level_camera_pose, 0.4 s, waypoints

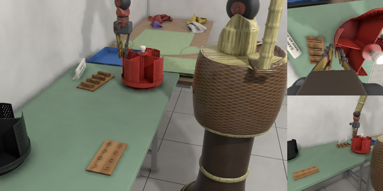R -106 542 1537, -1 100 -2, 95 0 -31, 16. Base. Camera 699, 0 46 89, 100 -1 0
R473635634499600498595500469016 B500500500

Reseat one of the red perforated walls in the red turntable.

R473633634499600498595500468016
